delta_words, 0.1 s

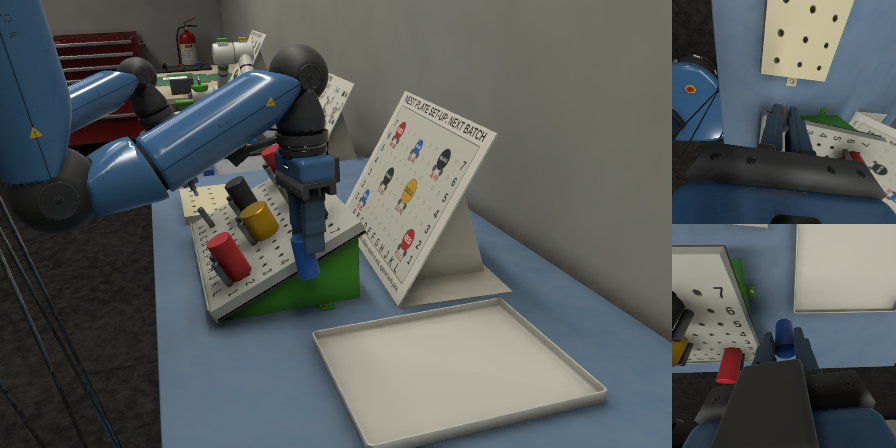R -51 327 800, 0 100 -3, 44 -2 -90, 29. L -318 361 1238, 31 95 10, 91 -33 27, 11. Base. Camera 474, -1 36 93, 100 4 0

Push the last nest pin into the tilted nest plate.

R left 39 up 8 away 35 tipaway 1 cw 1 tipright 2 close 29 L right 10 up 8 near 46 tipaway 1 cw 1 tipright 4 close 11 B500500500
